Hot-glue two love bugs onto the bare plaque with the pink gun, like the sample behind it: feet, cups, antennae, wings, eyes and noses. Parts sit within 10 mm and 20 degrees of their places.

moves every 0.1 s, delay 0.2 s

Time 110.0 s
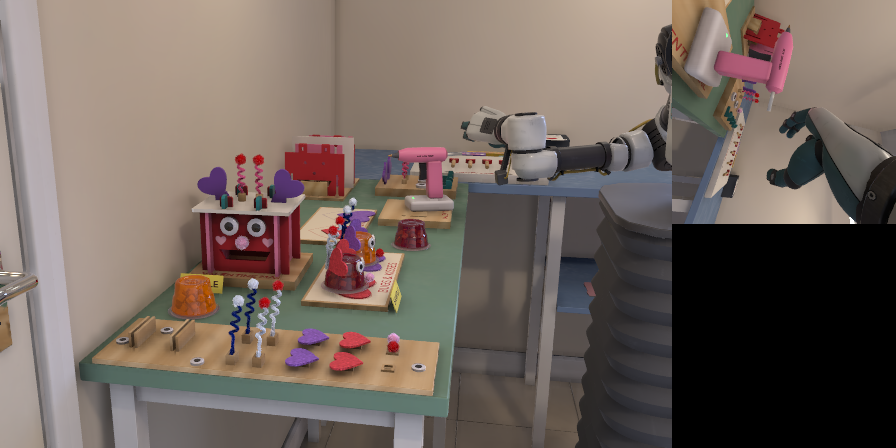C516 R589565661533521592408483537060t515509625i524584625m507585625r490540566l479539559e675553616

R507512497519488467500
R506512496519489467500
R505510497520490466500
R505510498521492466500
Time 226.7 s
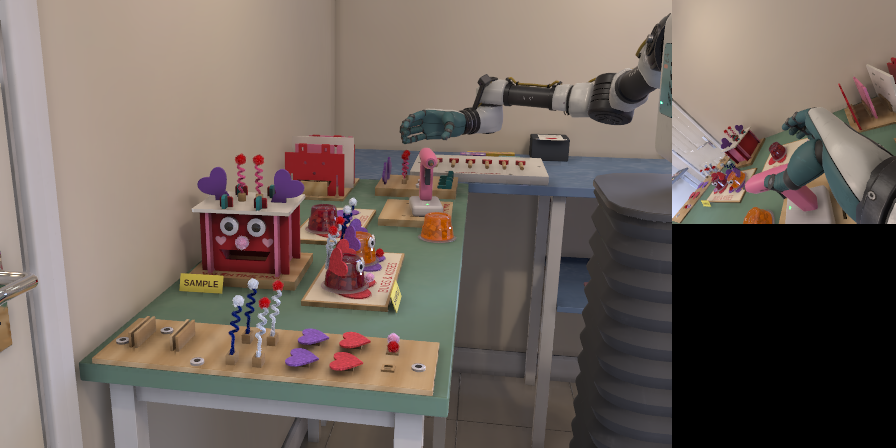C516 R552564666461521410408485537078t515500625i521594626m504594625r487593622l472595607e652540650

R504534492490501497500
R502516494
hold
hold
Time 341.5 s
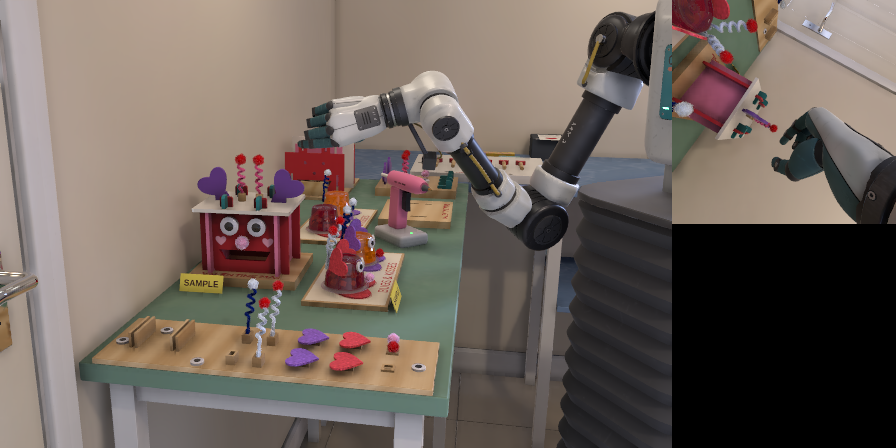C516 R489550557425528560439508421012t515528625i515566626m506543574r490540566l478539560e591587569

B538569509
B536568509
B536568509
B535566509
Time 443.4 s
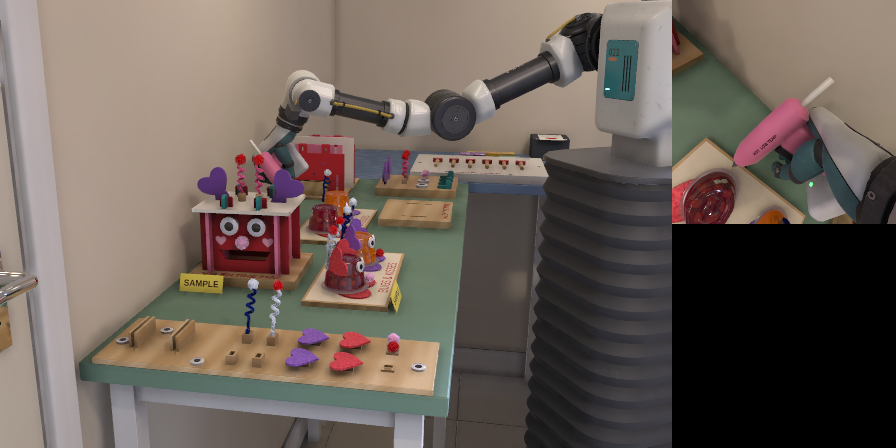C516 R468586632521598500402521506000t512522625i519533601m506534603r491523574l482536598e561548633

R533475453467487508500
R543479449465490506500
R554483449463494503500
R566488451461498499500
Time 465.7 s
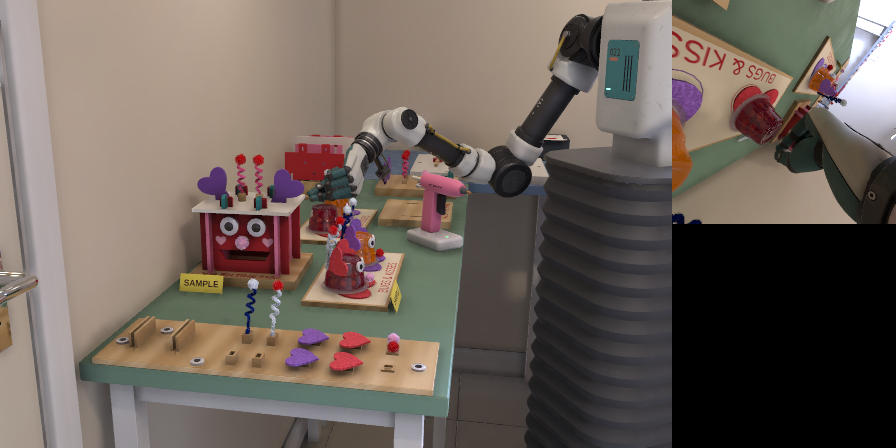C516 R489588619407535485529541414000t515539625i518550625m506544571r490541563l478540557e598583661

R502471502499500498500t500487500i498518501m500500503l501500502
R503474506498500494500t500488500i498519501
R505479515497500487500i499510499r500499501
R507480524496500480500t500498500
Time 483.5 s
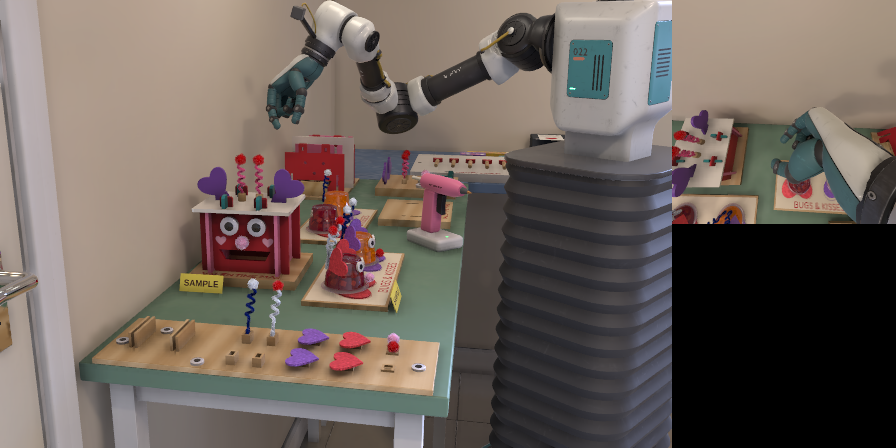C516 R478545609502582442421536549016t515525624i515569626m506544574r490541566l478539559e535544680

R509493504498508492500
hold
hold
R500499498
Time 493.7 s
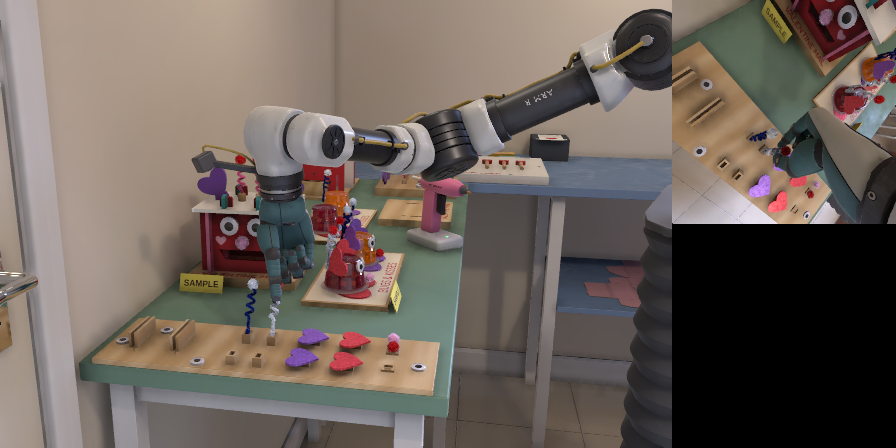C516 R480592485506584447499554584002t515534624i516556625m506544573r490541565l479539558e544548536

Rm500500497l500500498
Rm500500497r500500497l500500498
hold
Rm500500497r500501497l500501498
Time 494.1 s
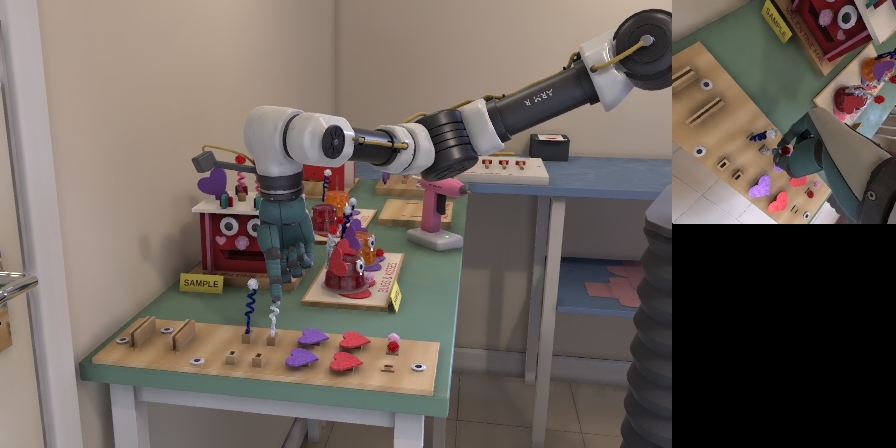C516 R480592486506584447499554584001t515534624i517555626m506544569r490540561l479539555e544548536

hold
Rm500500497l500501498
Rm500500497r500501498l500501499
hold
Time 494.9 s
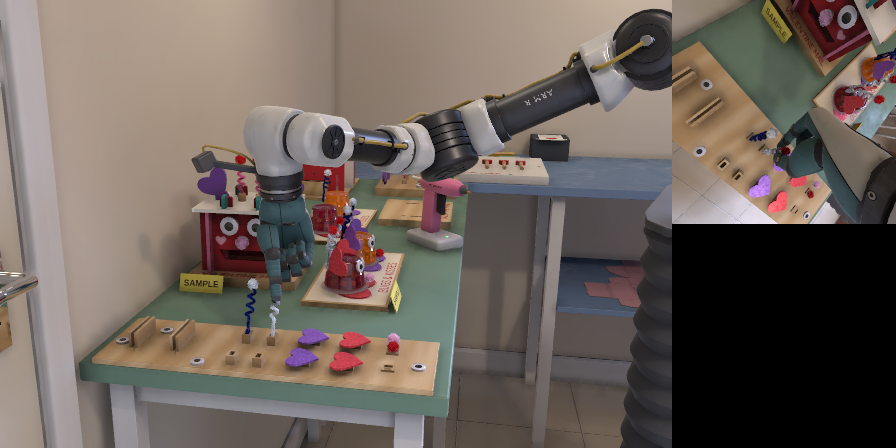C516 R480592485506584447499553584000t515535624i517555626m506544563r490542556l478541551e544548536

R502480500
R501487500
R502494500
hold
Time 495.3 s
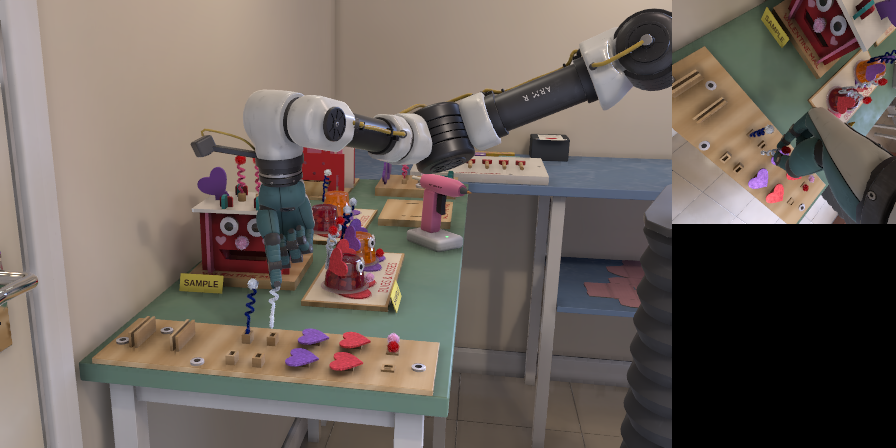C516 R480586485507584446499554584000t515535624i517554625m506544563r490542556l478541551e542544537

hold
R502488491498496502500t502511496m500501500r499501500l500501499
R502476481495492505500
R503461470492487509500
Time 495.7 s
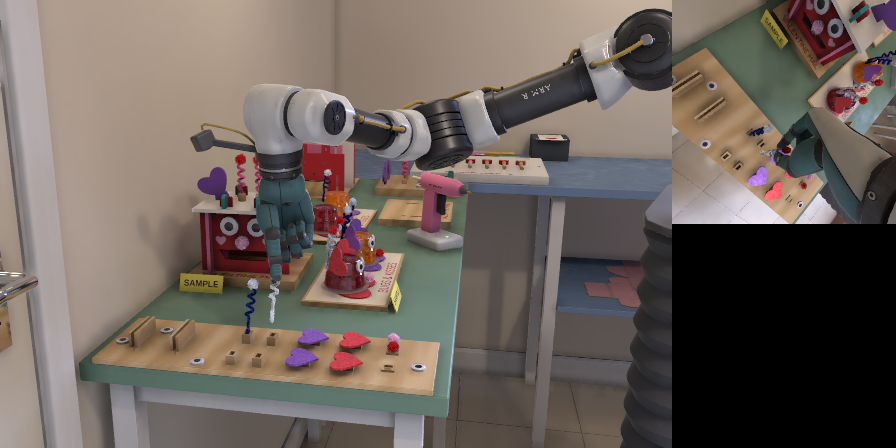C516 R480585485507584446499554584000t515536624i517554625m506544563r490542556l478541551e542544538

R504453465490483512500
R504446463489479514500
R502444464489477515500
R499441466490476518500
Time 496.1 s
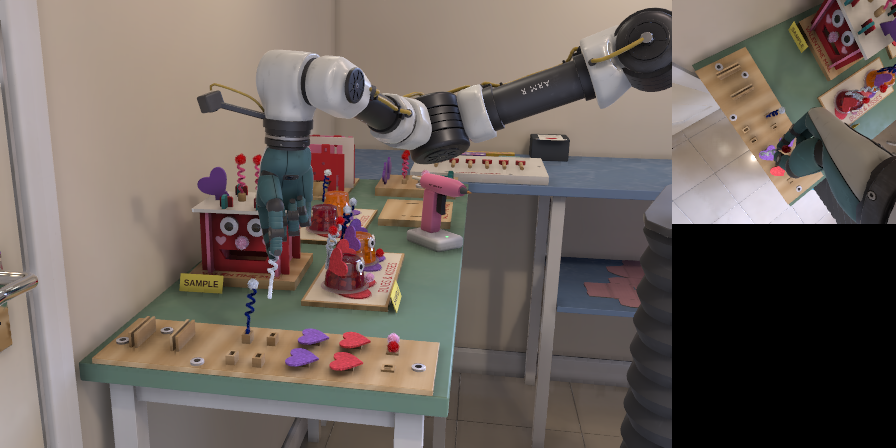C516 R481568472508578438473562574000t515536623i517554625m506545563r489543556l478542551e540540537

R496440468491474520500
R492440472492472523500
R490445475494472524500
R489455478496472524500
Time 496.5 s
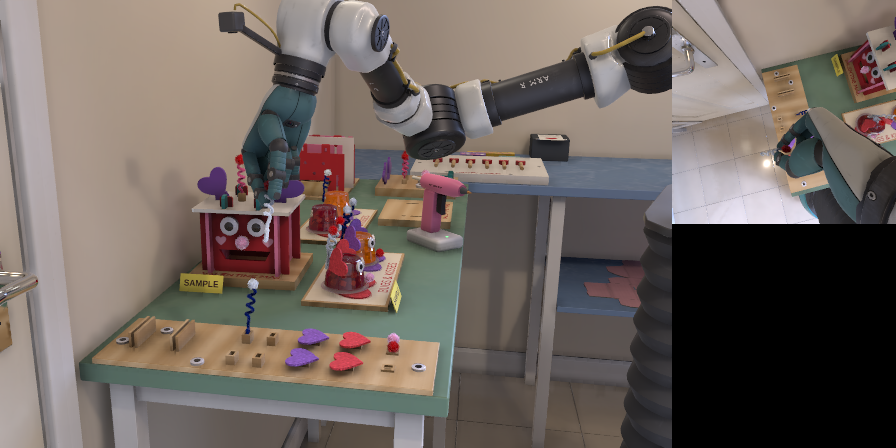C516 R480548461511573433441559554000t515536623i517554625m506545563r489543556l478542551e539538533

R491467480498473521500
R494481485500478516500t503510497
R497490489500484510500
R499496494500492505500
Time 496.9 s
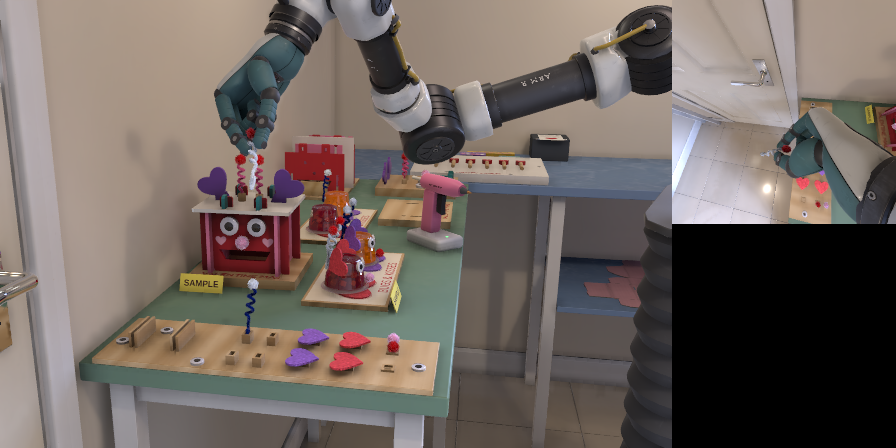C516 R476533452515574434410538521000t516536623i517554625m506545563r489543556l478542551e537538524

R500498497500497502500
hold
R502498500
hold
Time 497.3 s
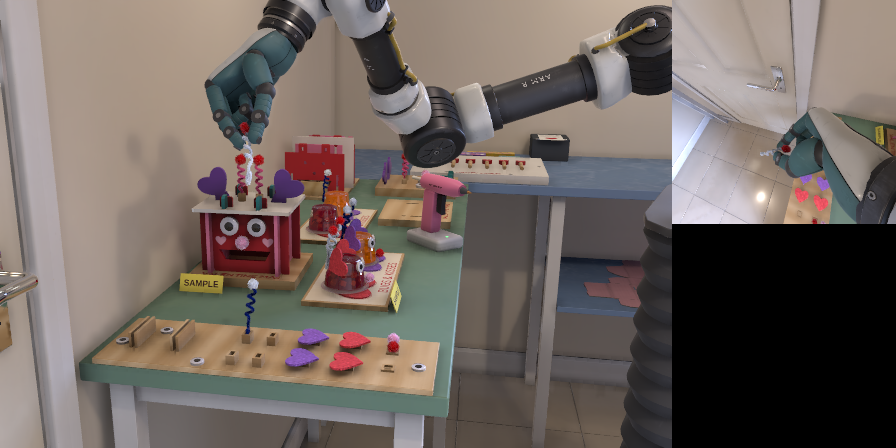C516 R475532451517575436407534515000t516536624i517554625m506545563r489543556l478542551e537539523

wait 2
B499498497
B497495492
B494491486
B491487481
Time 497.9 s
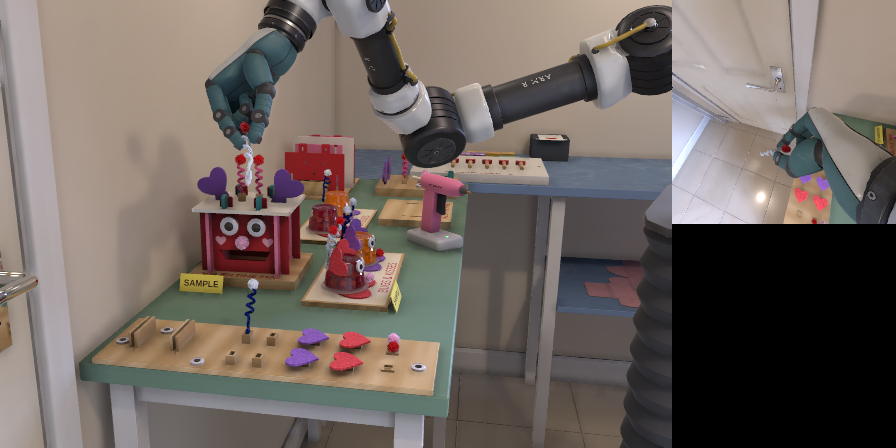C516 R475532451516575436407533515000t516536624i517554625m506545563r489543556l478542551e537539523

B489483475
B487479470
B485476465
B482473460
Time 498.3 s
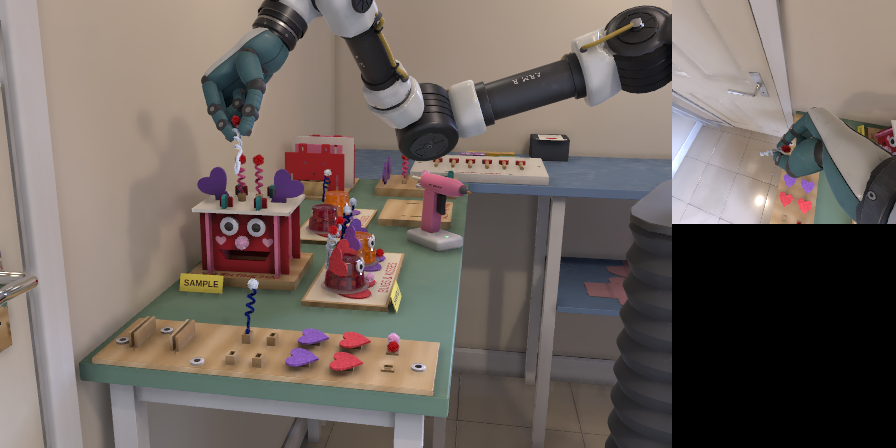C516 R470532469512575435408534521000t516536624i517554625m506545563r489543556l478542551e536538535

B480471456
B479468452
B478466449
B476464446
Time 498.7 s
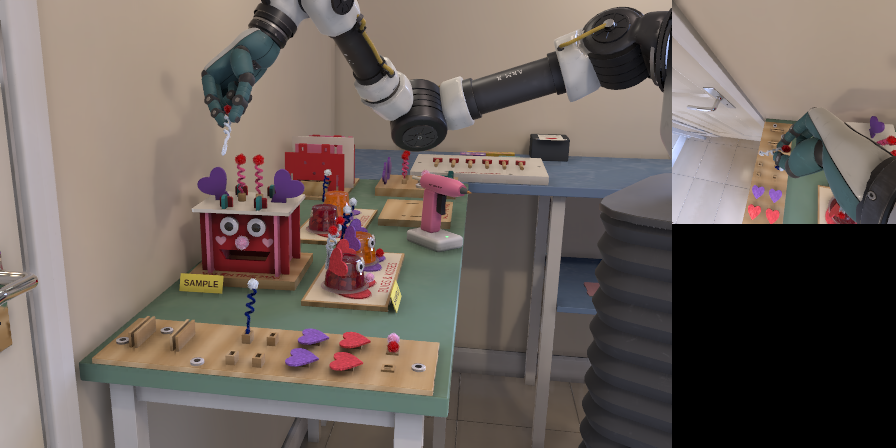C516 R462532508504575434412534533000t516536624i517554625m506545563r489543556l478542551e537538567

B474463444
B474462443
B474462442
B473461441
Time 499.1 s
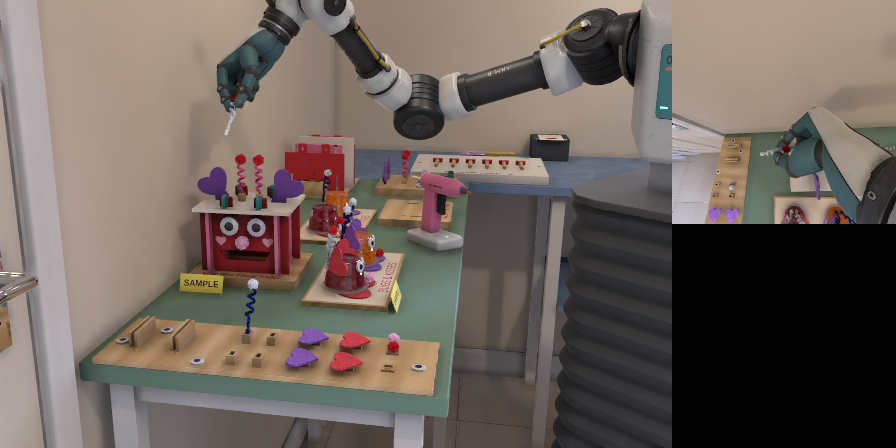C516 R459532549495575434417534545000t516536624i517554625m506545563r489543556l478542551e540538593

B473462441
B474462442
B475463444
B476464446
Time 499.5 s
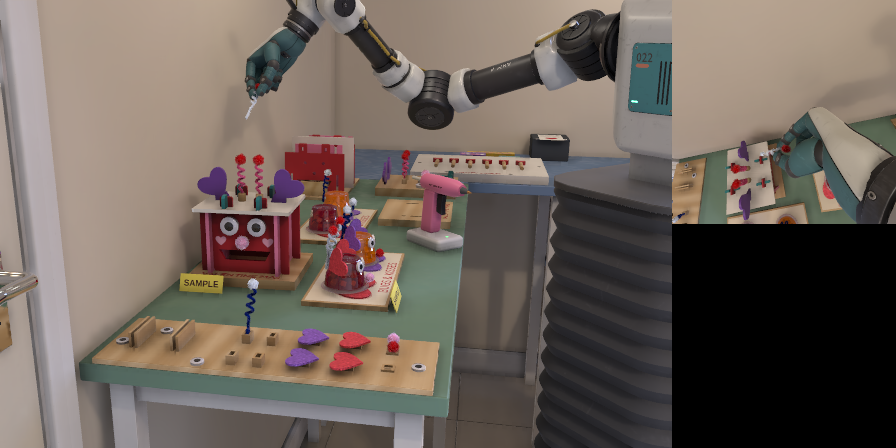C516 R464532598484575436426534558000t516536624i517554625m506545563r489543556l478542551e551539628

B477466449
B479468452
B480470455
B482473459
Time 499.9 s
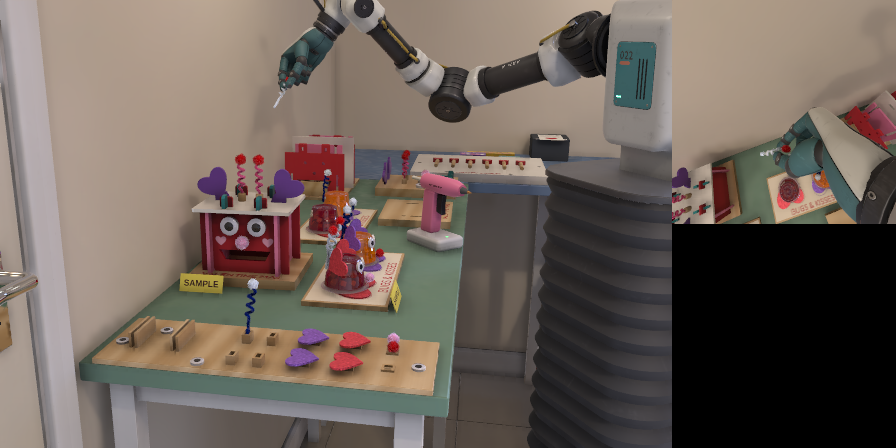C516 R475532642474575439435534568000t516536624i517554625m506545563r489543556l478542551e566539658

B484476465
R501498498 B487479469
B489483474
B492487480
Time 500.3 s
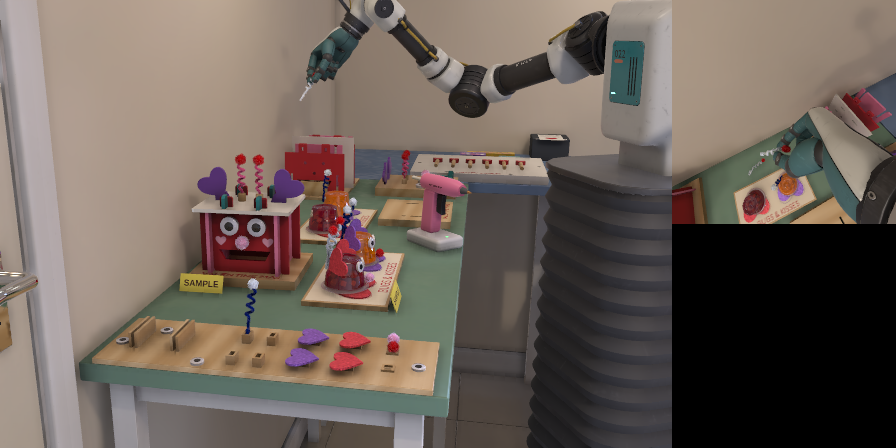C516 R488532673467575442443534575000t516536624i517554625m506545563r489543556l478542551e581539680

B494490486
B496494491
hold
hold
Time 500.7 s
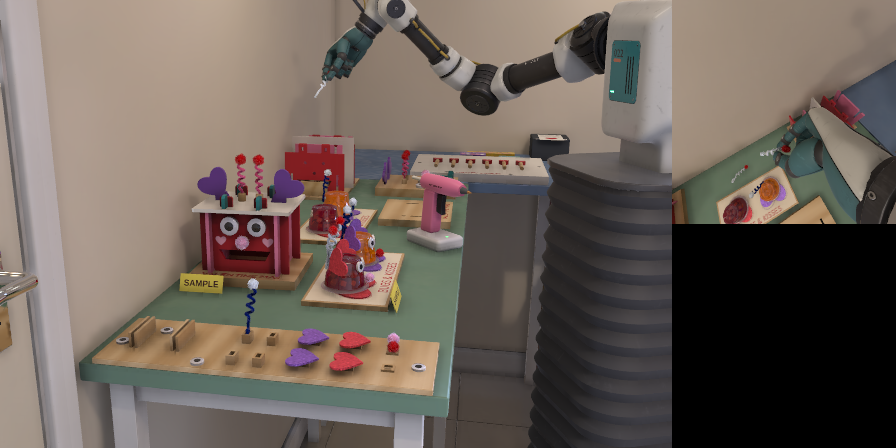C516 R495532687464575444448534578000t516536624i517554625m506545563r489543556l478542551e589539691

hold
Rt501510497i502488495
hold
hold
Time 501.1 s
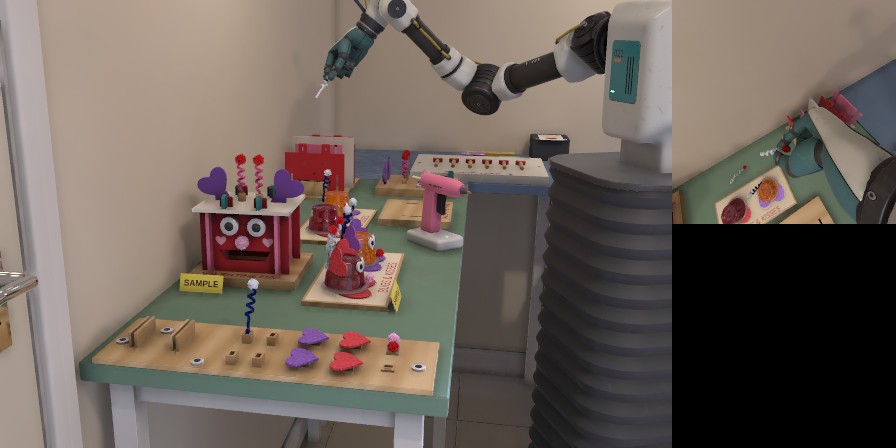C516 R495532688464575444448534578000t516536624i517554625m506545563r489543556l478542551e591539692

hold
hold
hold
R496511493502492502500
R490526487504483505500
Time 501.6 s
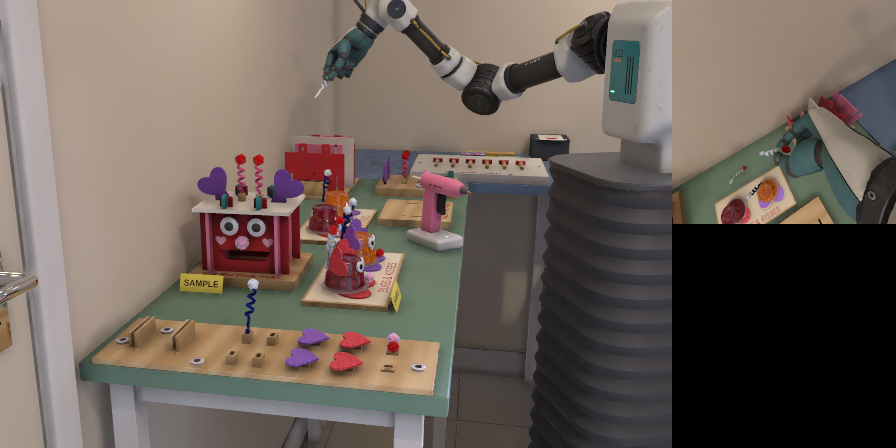C516 R496532688464575444448534578000t516536624i518554625m506545563r489543556l478542551e591539692

R483545483506472507500
R480555481507465508500
R479560477507462509500
R480561471508461509500
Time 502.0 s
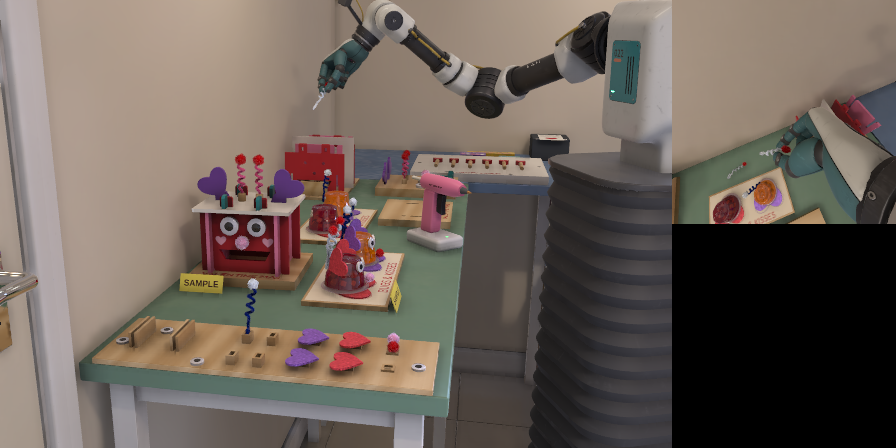C516 R492541684472576441432527568000t516536624i518554625m506545563r489543556l478542551e593542692

R481560466509461510500
R483558464509462510500
R484556465509463509500
R487552468508466508500
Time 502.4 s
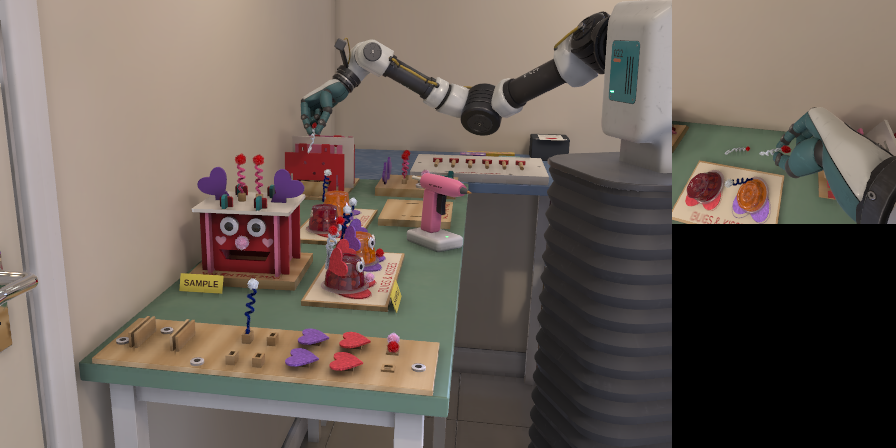C516 R484568673496581441403512522000t516536624i518554625m506545563r489543556l478542551e584552678

R491541473506472506500
R496527480504481505500
R500512488503489503500
hold
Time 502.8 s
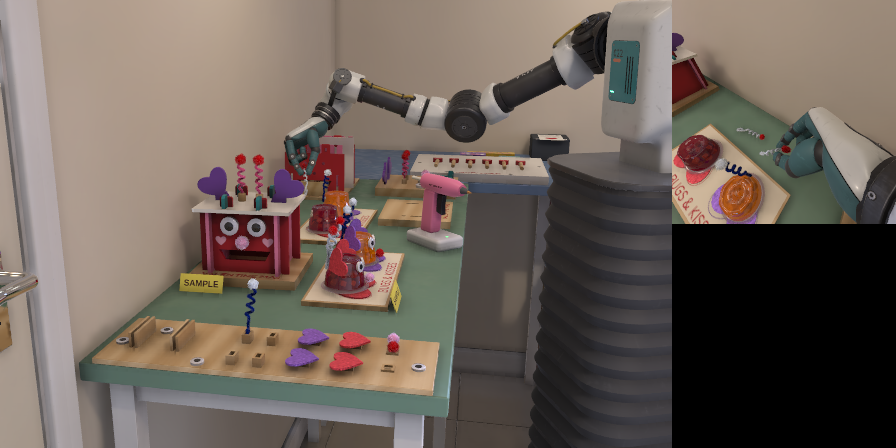C516 R480586663510585449401503485000t516536624i518554625m506545563r489543556l478542551e575551667

hold
hold
hold
R501498499
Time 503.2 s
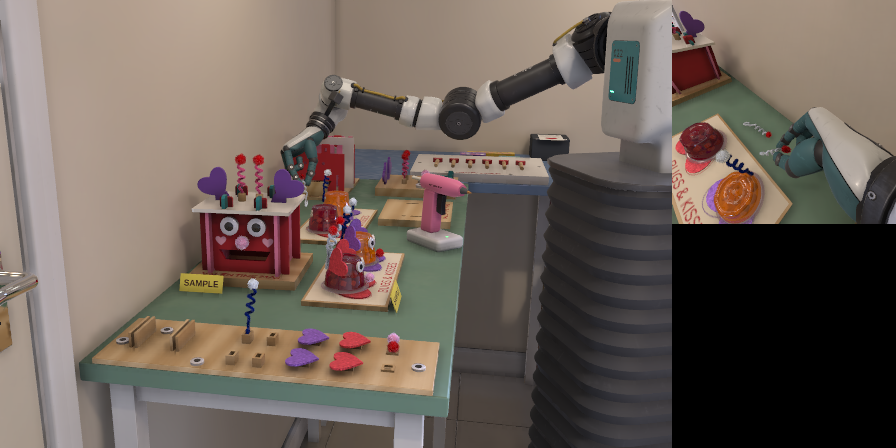C516 R480589660513587452403501475000t516536624i518554625m506545563r489543556l478542551e572550664

R501499499t502509497i500491496
R499507502t502507498i500493497
R497515505t502505499i500494498
R497516507t501504499i501495498l501500501
R497510508i500496499m500499501r500500501l501499501
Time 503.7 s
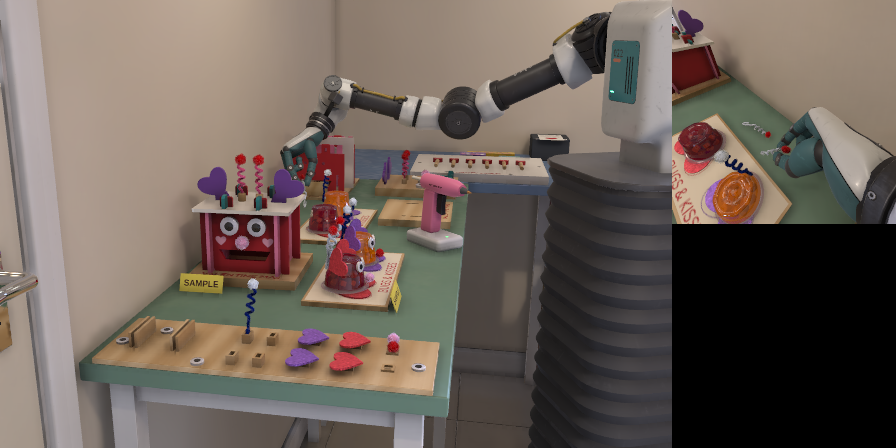C516 R479591661513587452403501475000t517536624i516554625m506545563r489543556l478542551e570547663

R499506508501500501500t500504499m500499502l501499502
R501505508504500501500t500503499m500499502r500499502
R502506508508500502500i501496498m500500502
R501506509510500502500m500500502l500500501
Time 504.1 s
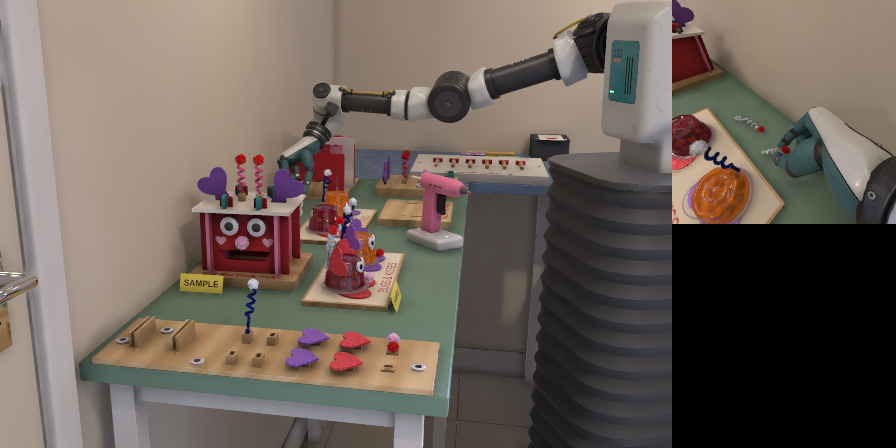C516 R477596664513587452403500475000t517535624i516555626m506544564r490543557l479541552e564536660

R500507508511500502500i500497499m500500502r500500501l500499501
R500508507511500502500t498503500
R500508505510499503500t498501500m500500501r500500501l501500501
R502508503510499503500t498501501i500500501m500499508r500498507l501499506
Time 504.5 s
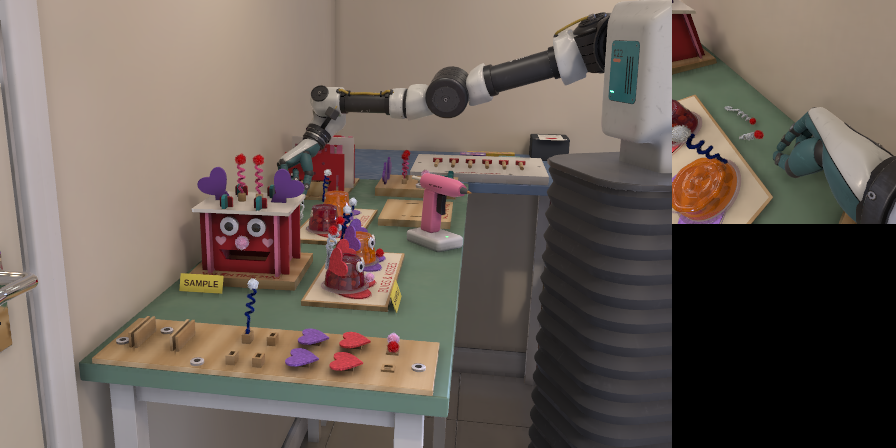C516 R477599668511592461403501475000t517537623i517552624m506544566r490542559l478541553e564538659

Rt499502501i500499501
Rt500503501r500499505
R502497499t500505500i500498500
Rt500504499i500496499m500501500
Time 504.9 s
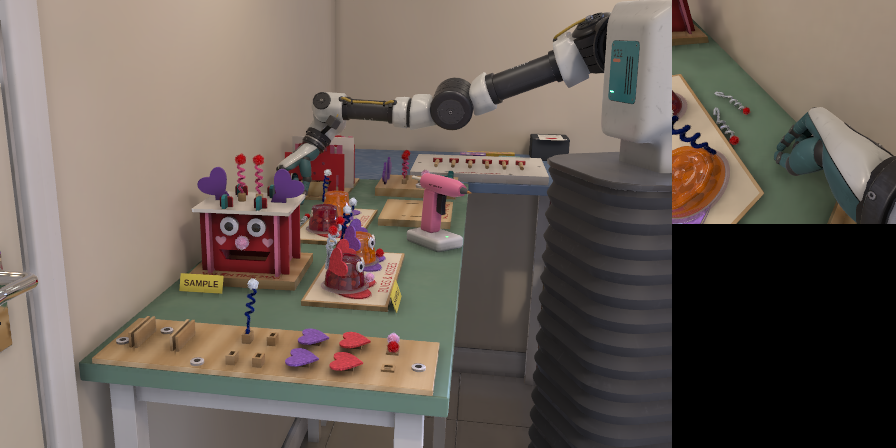C516 R476603670509596473403501474000t515538624i516552626m506543573r490540565l479539558e567545659

Rt500506498i501493498m500500497r500501498l500500498
Ri501494498r500500497
Rm500500497r500500497l500500497
R503495499t501505499i501496499m500500497r500500497l500501498
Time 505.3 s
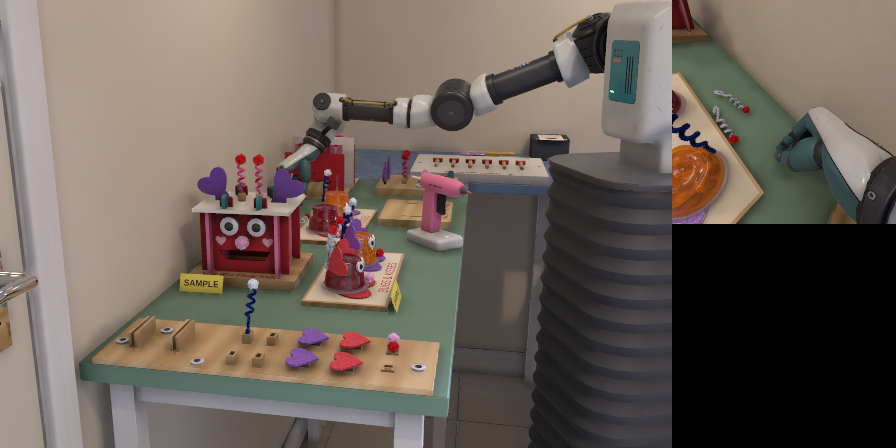C516 R476603671508596473403501475000t515540625i517551626m506544574r490540566l479539559e567544659

R503487499501500500500t500504499i500499500m500500499r500501499l501500500
R503482499503500500500i500501500m500500501r500500501l501500501
R504485500507501500500t500506498i500497499m500500502r500500502
R506491500513504499500m500500501r500500501
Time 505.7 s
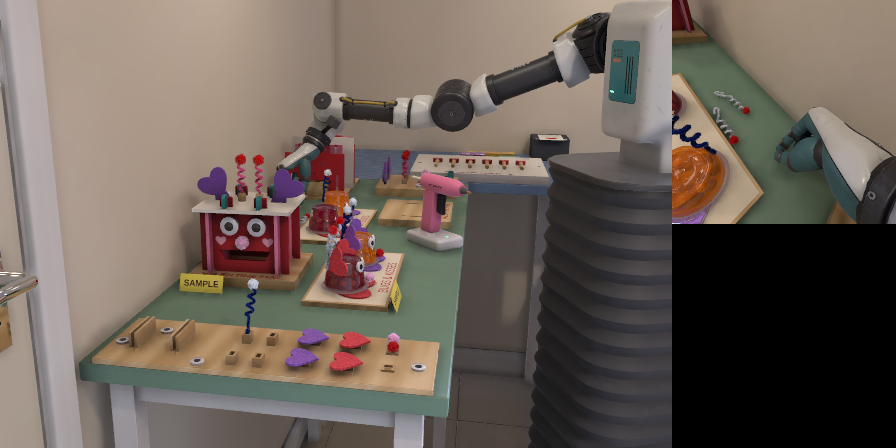C516 R476601671508596474403501475000t515539625i517551625m506543570r490541562l479539557e568546660

R508492498519508498500t500504499i500499500
R508488494521513497500t501505498i501498499l500500501
R506484491518519496500t501506498i501497499l500500501
R503484490513522495500i501495498m500500498r500500499l500500499
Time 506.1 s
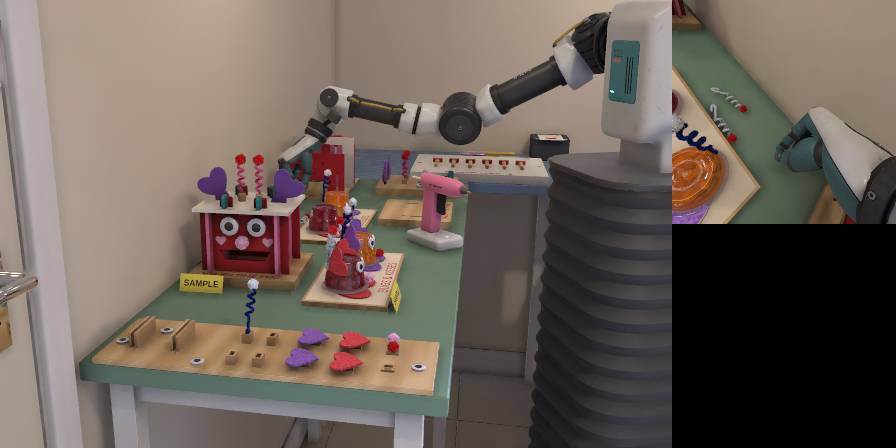C516 R478598672509599491402507482000t514540625i517551626m506543572r490541564l479539557e573556657

R501488493508519496500r500500498l500500498
R500493496505513497500m500500498r500501498
Ri501496499m500500498r500501498l500501498
R501497499
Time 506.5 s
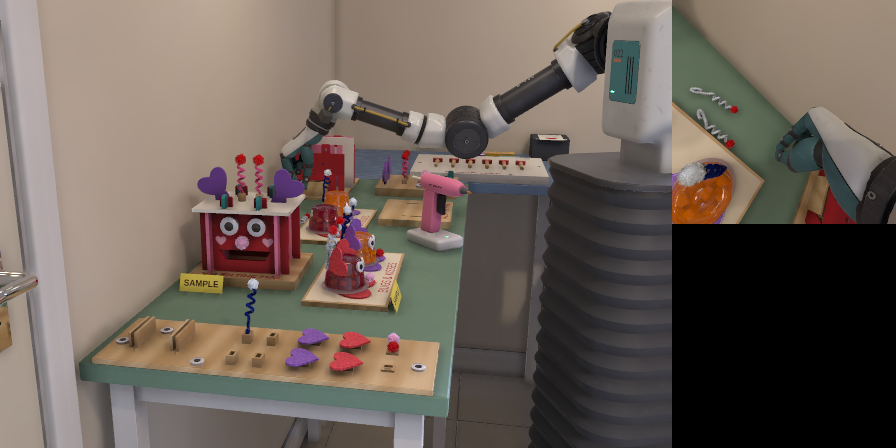C516 R479593669513599504401513507000t515541624i517552625m506543570r490541563l479539557e573559651

hold
R502498499500500500500
hold
Rt500504498 B498497505
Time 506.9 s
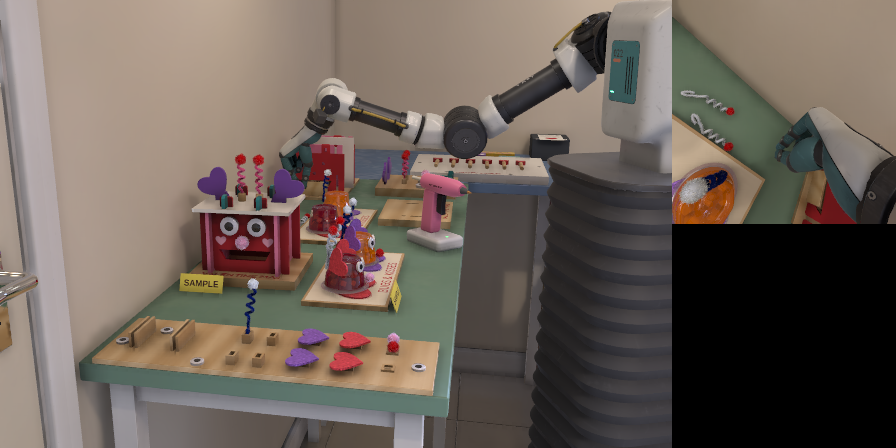C516 R479593669515599505402514512000t515541624i518552626m506543568r490541561l478540555e572558649

B492491517
B485483532
B479475544
R503497502 B475470552
B474469554
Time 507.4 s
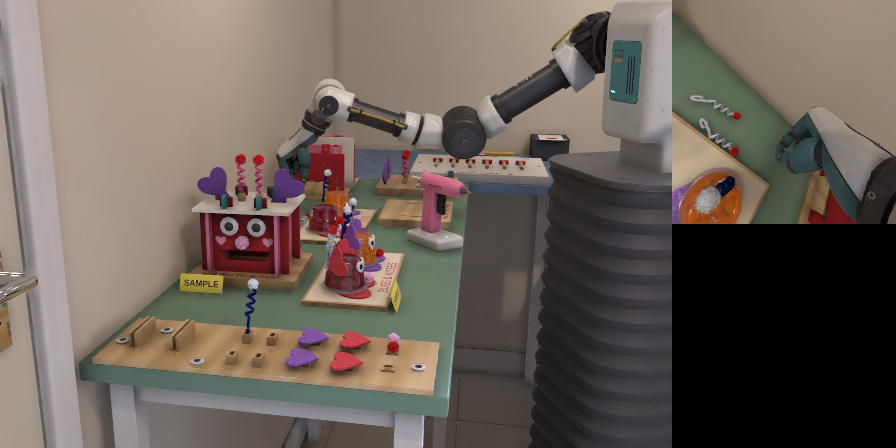C516 R476593663515599506401514506000t514541624i518552626m506543568r490541561l478540555e571559650

Ri500497499 B475471552
B480476544
B486483532
B493491517
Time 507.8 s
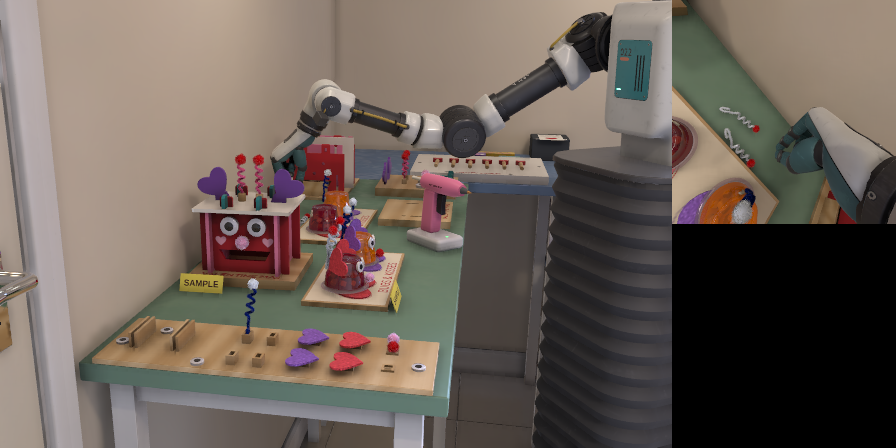C516 R475593654514599507401514493000t514541624i518552626m506543568r490541561l478540555e570558651

hold
hold
hold
Rt501504499
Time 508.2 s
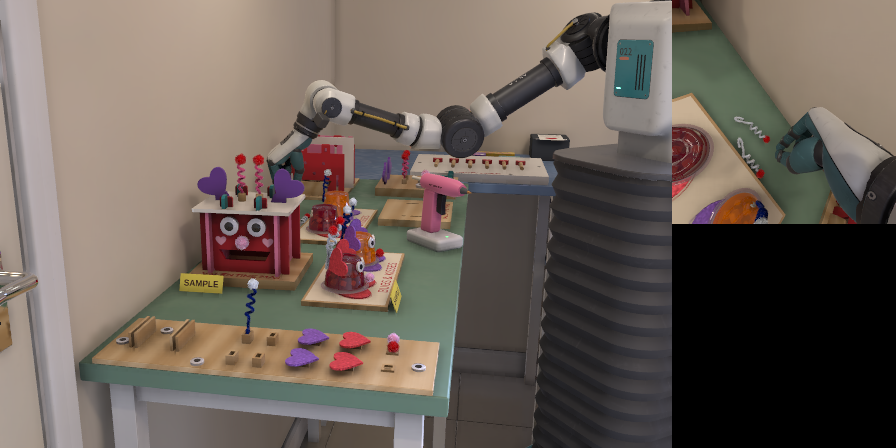C516 R474593648513599508402514487000t514541624i517552626m506543568r490541561l478540555e569558651

hold
hold
hold
hold
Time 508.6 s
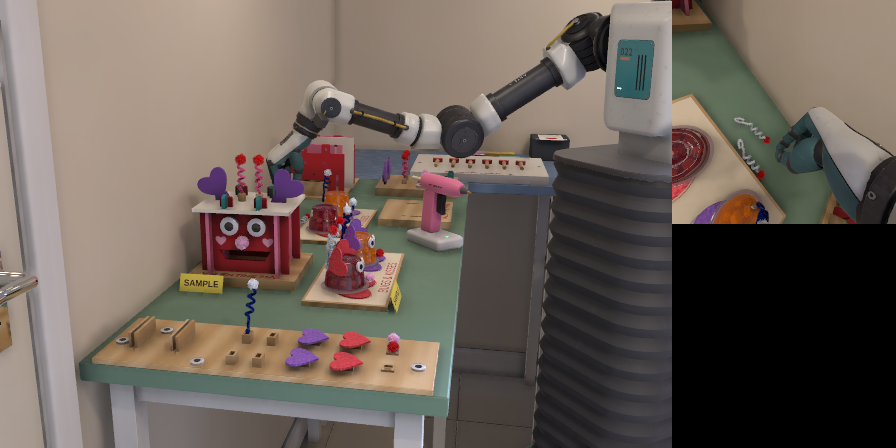C516 R474593648513599508402514487000t515540624i517552626m506543568r490541561l478540555e569558651

R505501497505503498500
R508504496511506495500
R512508494517509492500
R513509493519510490500
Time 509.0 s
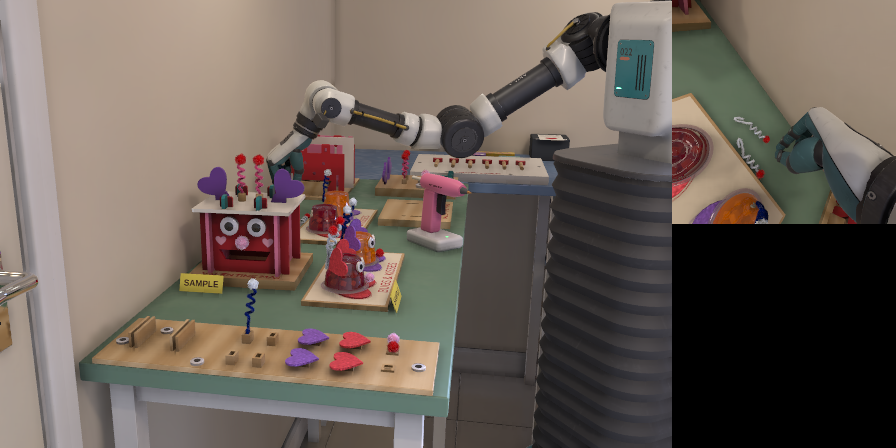C516 R474593648514599510402515489000t515541624i517552626m506543568r490541561l478540555e569558651

R512508493518509491500
R509506494514507493500
R508504496511505495500t500503499
R507503498508504496500i501497499
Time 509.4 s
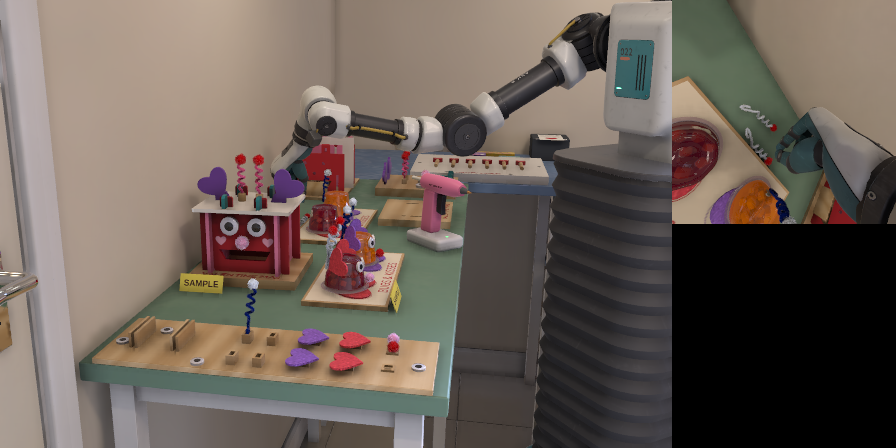C516 R478597646527592528404527505000t515541624i517552626m506543568r490541561l478540555e567555639

R505501499505503498500
hold
R501498499
hold
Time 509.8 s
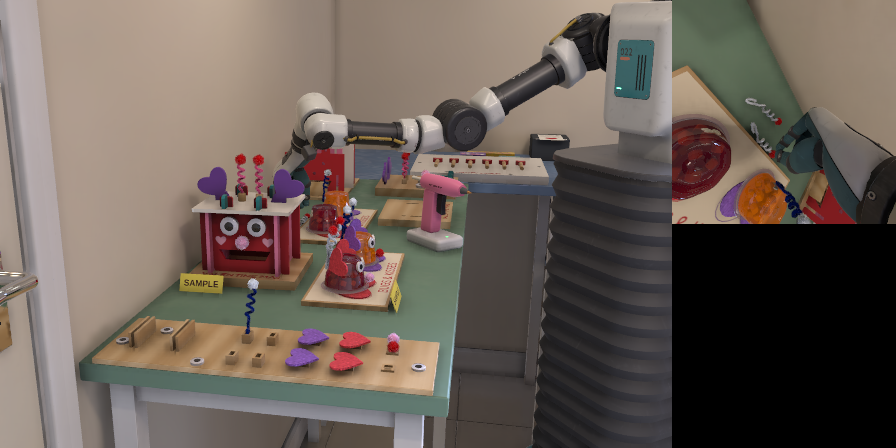C516 R481599646534586537406531514000t515540624i518552626m506543568r490541561l478540555e566552634

hold
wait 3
R502497500
hold
hold
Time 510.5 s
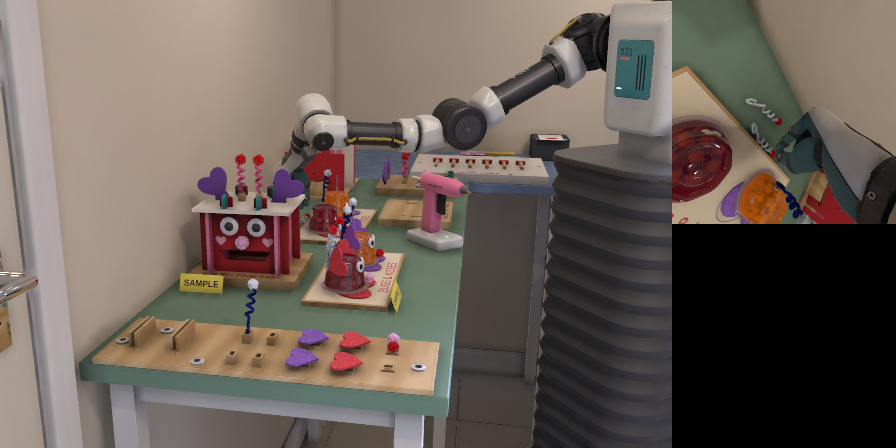C516 R480599646534586537406531514000t515540624i518552626m506543568r490541561l478540555e566552634

R502498500
hold
R502498500
R502502501
R502508502
R502512503
R502512503501500500500
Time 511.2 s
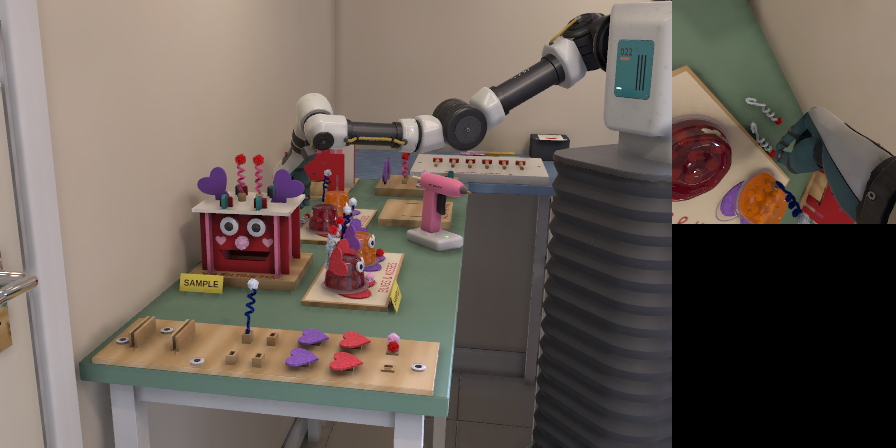C516 R481599646534586537406531514000t515540624i518552626m506543568r490541561l478540555e566552634

R502509503
hold
hold
hold
